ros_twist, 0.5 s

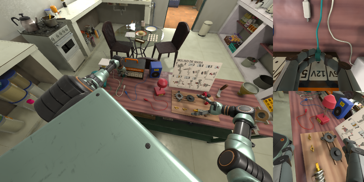R 626 -79 146, 0 77 -64, 92 25 30, 126, tips 0 -75 146, 12 74 147, -12 74 147. L 499 605 68, 19 11 -98, -50 87 0, 9, tips 0 12 145, 12 -15 146, -12 -14 147. Base. Camera 107 50 772, 40 38 -83, 68 -73 0

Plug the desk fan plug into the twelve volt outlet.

right_twist: {linear: {x: 0.000, y: 0.000, z: 0.000}, angular: {x: 0.00, y: 0.00, z: 0.00}}
right_gripper: {position: 0.126}
right_thumb: {thumb_x: 0.000, thumb_y: 0.000, thumb_z: 0.000}
right_index: {index_x: 0.000, index_y: 0.000, index_z: 0.000}
right_middle: {middle_x: 0.000, middle_y: 0.000, middle_z: 0.000}
left_twist: {linear: {x: 0.018, y: 0.012, z: 0.001}, angular: {x: 0.00, y: 0.00, z: 0.00}}
left_gripper: {position: 0.000}
left_thumb: {thumb_x: 0.000, thumb_y: 0.000, thumb_z: 0.000}
left_index: {index_x: 0.000, index_y: 0.000, index_z: 0.000}
left_middle: {middle_x: 0.000, middle_y: 0.000, middle_z: 0.000}
cmd_vel: {linear: {x: 0.000, y: 0.000}, angular: {z: 0.000}}
